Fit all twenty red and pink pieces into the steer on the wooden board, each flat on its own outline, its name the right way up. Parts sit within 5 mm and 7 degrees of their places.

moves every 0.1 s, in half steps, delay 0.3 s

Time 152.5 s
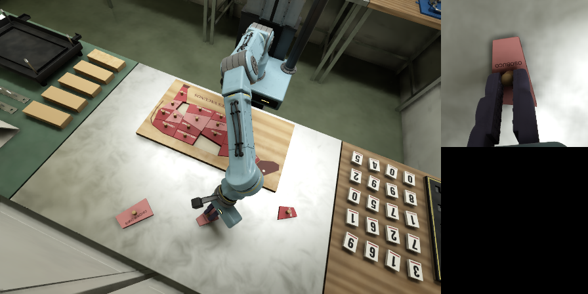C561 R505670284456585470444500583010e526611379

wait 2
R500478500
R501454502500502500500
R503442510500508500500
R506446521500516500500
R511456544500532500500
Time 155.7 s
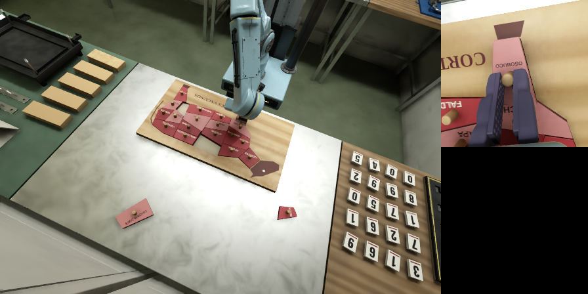C561 R541662379518585549594500466010e523565415

R499514498
R500514500
R503514501
R503514501
R500510500e491508496
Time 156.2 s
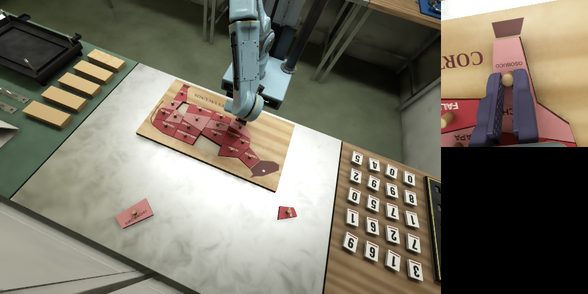C561 R541665379518585550594500466010e522567413

R500506500
R500504500
hold
hold
R500504500500500500510
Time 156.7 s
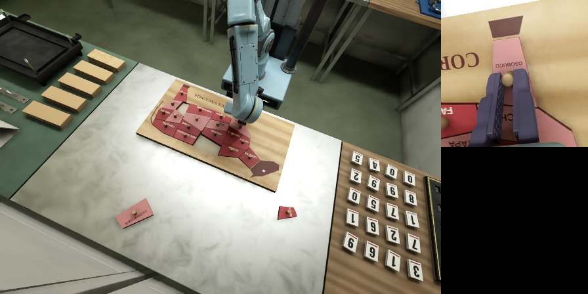C561 R541667379518585550594500466010e521568412

hold
hold
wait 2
R500502500499500498500
hold
hold
